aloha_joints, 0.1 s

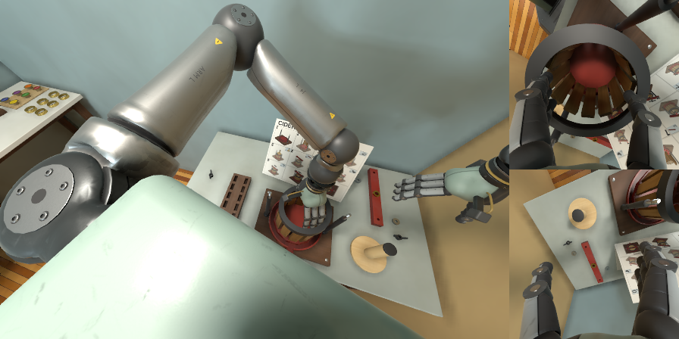R joints 131 44 -132 112 -69 22 62, 497 -276 370, -1 0 -100, 0 100 0, 126, tips 0 -75 145, 23 74 147, 0 74 147, -23 74 147. L joints 102 9 -116 115 -61 1 58, 387 -2 223, -2 -3 -100, 71 70 -4, 112, tips 0 57 150, 23 -69 149, 0 -73 147, -23 -68 147. Torso joints 849. Base. Camera 115 34 801, 45 28 -85, 52 -85 0
[1.774, 0.155, -2.025, 2.003, -1.069, 0.022, 1.015, 0.89, 0.000, 0.057, 0.150, 0.023, -0.069, 0.149, 0.000, -0.073, 0.147, -0.023, -0.068, 0.147, 2.278, 0.768, -2.305, 1.960, -1.196, 0.380, 1.076, 1.00, 0.000, -0.075, 0.145, 0.023, 0.074, 0.147, 0.000, 0.074, 0.147, -0.023, 0.074, 0.147, 0.849, 0.000, 0.000, 0.000]

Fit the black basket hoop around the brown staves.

[1.765, 0.153, -2.030, 1.999, -1.065, 0.012, 1.011, 1.00, 0.000, 0.107, 0.122, 0.023, -0.105, 0.126, 0.000, -0.093, 0.137, -0.023, -0.092, 0.133, 2.278, 0.767, -2.305, 1.960, -1.196, 0.380, 1.077, 1.00, 0.000, -0.075, 0.145, 0.023, 0.074, 0.147, 0.000, 0.074, 0.147, -0.023, 0.074, 0.147, 0.849, 0.000, 0.000, 0.000]
